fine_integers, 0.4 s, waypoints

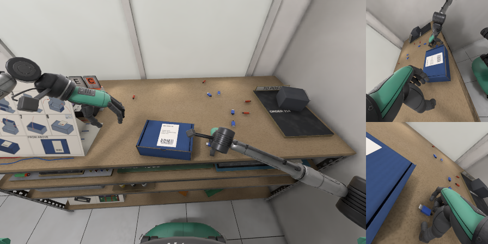R 454 -132 819, 1 0 -100, 96 -27 1, 38, tips 13 11 108, 15 86 109, 6 43 73, -10 41 64, -22 40 57. L 433 255 998, 0 0 -100, -37 93 0, 50, tips 15 -14 124, 21 -79 125, 4 -80 126, -13 -80 121, -27 -82 109. Base. Head 0 42. Camera 121 0 1334, 68 0 -73, 0 -100 0
45430,-13170,81864,24969,18896,91,3825,1347,1120,10827,1482,8560,10869,633,4329,7305,-987,4057,6410,-2186,3972,5665,43327,25543,99760,5877,-30822,38,5008,1480,-1440,12407,2096,-7931,12545,388,-7966,12552,-1280,-7979,12146,-2731,-8151,10929,0,0,0,11,7335

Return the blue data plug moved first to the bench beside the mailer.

45268,-13323,84187,24969,18896,89,3913,1563,748,10839,1575,7991,10938,634,4343,7382,-987,4057,6610,-2165,3968,5915,43344,25519,99761,5876,-30819,35,5049,1486,-1448,12409,2142,-7923,12569,392,-7980,12555,-1276,-8032,12144,-2730,-8166,10927,-12,15,2,7,7334
